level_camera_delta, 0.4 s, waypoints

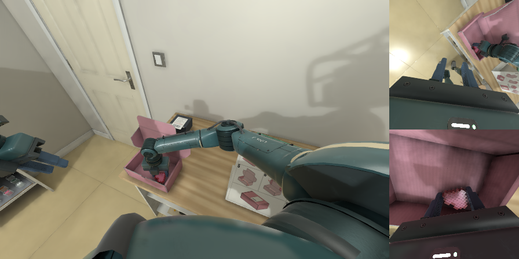R -169 593 329, 0 100 3, 100 0 0, 55. L -397 324 204, 21 94 27, 93 -27 25, 36. Base. Head -25 42. Camera 1420, 0 67 74, 100 0 0

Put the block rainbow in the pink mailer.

R500422499500500500508 L500500500 B500500500
